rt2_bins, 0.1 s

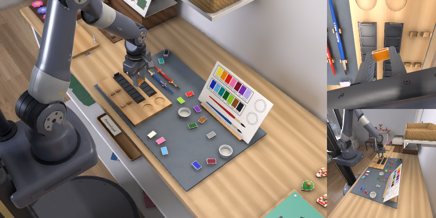R 447 88 88, 0 -1 -100, -94 -33 0, 29. Base. Camera -35 -754 1056, 37 53 -76, 81 -59 -1

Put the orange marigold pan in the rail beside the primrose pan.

0 134 149 125 129 129 110 202 128 128 128
